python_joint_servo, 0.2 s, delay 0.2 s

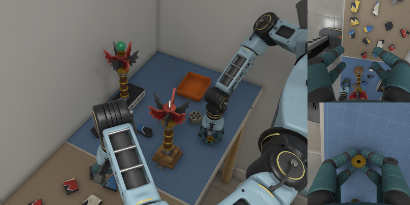R joints 75 47 -126 106 -119 50 -120, 353 -213 15, 0 0 -100, 97 23 0, 7, tips 19 -11 131, 19 12 131, -19 11 131, -19 -12 131. L joints 111 78 -97 117 -80 99 48, 403 329 371, 0 0 -100, 99 15 0, 56, tips 18 36 131, 19 -36 131, -19 -36 131, -19 36 131. Torso joints 785. Base. Camera 75 723 1107, 37 -63 -68, -87 -50 0
right.servo_j([1.304, 0.824, -2.191, 1.852, -2.075, 0.871, -2.096])
right.gripper.move(0.007)
right.move_thumb(0.019, -0.011, 0.131)
right.move_index(0.019, 0.012, 0.131)
right.move_middle(-0.019, 0.011, 0.131)
right.move_ring(-0.019, -0.012, 0.131)
left.servo_j([1.930, 1.358, -1.699, 2.039, -1.402, 1.733, 0.841])
left.gripper.move(0.056)
left.move_thumb(0.018, 0.036, 0.131)
left.move_index(0.019, -0.036, 0.131)
left.move_middle(-0.019, -0.036, 0.131)
left.move_ring(-0.019, 0.036, 0.131)
torso.move(0.785)
base.move(0.000, 0.000, 0.000)

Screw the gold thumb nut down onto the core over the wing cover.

right.servo_j([1.393, 0.896, -2.179, 1.972, -2.036, 0.949, -2.117])
right.gripper.move(0.000)
right.move_thumb(0.019, -0.005, 0.128)
right.move_index(0.019, 0.003, 0.128)
right.move_middle(-0.019, 0.001, 0.127)
right.move_ring(-0.019, -0.001, 0.127)
left.servo_j([1.931, 1.360, -1.699, 2.040, -1.402, 1.733, 0.842])
left.move_thumb(0.018, 0.037, 0.131)
left.move_index(0.019, -0.037, 0.131)
left.move_middle(-0.019, -0.035, 0.131)
left.move_ring(-0.019, 0.035, 0.131)
